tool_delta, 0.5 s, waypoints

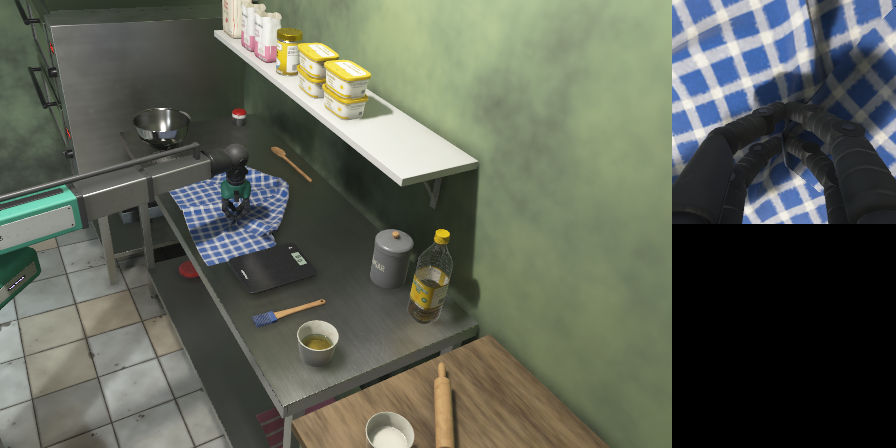R -236 1012 1513, -5 97 25, 98 1 19, 0, tips 18 -4 148, 18 7 148, -18 8 148, -18 -8 149. Camera 1039, 5 56 83, 100 -9 0

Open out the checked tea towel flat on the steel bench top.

R502509480513524503500t500513494i500481491m500481491r500520490
